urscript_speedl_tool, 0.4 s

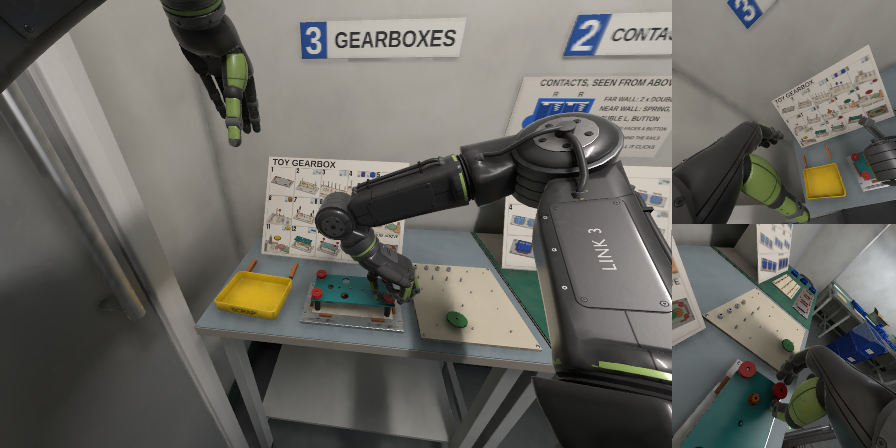R 113 384 369, 3 100 -1, 100 -3 -9, 29, tips 15 25 124, 23 69 125, 7 69 125, -10 40 66, -21 39 60. L -138 59 389, 0 100 -1, 10 -1 -100, 96, tips 15 12 123, 21 -106 124, 4 -106 125, -13 -107 122, -28 -104 102. Base. Camera 447, 0 50 87, 100 0 0

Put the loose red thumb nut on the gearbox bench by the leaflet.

speedl(in_tool([0.001, -0.001, 0.000, 0.00, 0.00, -0.01]), a=5) # right
rq_move(206) # right
set_thumb([0.000, 0.015, 0.000]) # right
set_index([0.000, -0.013, 0.000]) # right
set_middle([-0.001, -0.013, 0.000]) # right
set_ring([0.000, 0.000, 0.000]) # right
set_little([0.000, 0.000, 0.000]) # right
speedl(in_tool([0.001, 0.000, 0.000, 0.00, 0.00, 0.00]), a=5) # left
rq_move(0) # left
set_thumb([0.000, 0.000, 0.000]) # left
set_index([0.000, 0.000, 0.000]) # left
set_middle([0.000, 0.000, 0.000]) # left
set_ring([0.000, 0.000, 0.000]) # left
set_little([0.000, 0.000, 0.000]) # left
set_base([0.000, 0.000, 0.000])
